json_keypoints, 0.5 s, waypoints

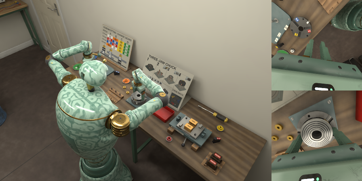R 475 6 67, 0 1 -100, -15 -99 0, 93. L 329 374 214, 0 -1 -100, -87 -50 0, 22. Base. Camera -298 -771 1212, 49 51 -71, 70 -72 -3
{"right": {"points": [475.0, 5.2, 187.3, 482.9, 61.9, 67.6, 466.3, -50.2, 67.1]}, "left": {"points": [328.7, 374.4, 334.0, 310.8, 363.5, 214.0, 347.0, 384.2, 214.0]}, "base": [0.0, 0.0, 0.000]}

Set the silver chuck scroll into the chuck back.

{"right": {"points": [474.0, 4.9, 186.5, 481.8, 58.6, 66.8, 466.1, -47.5, 66.3]}, "left": {"points": [328.5, 374.1, 334.2, 310.8, 363.1, 214.3, 347.0, 383.8, 214.2]}, "base": [0.0, -0.1, 0.000]}
